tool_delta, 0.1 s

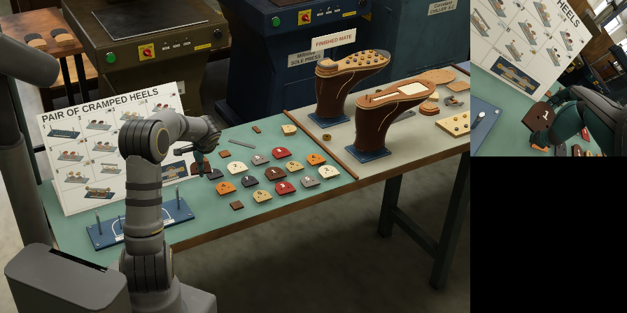R -116 1012 1354, 0 100 -1, -15 1 99, 53, tips 13 7 105, 18 73 106, 4 73 105. Base. Camera 1133, -1 59 81, 100 2 0

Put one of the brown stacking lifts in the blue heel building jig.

R534522495499500513484t501513499i500492500m500496500
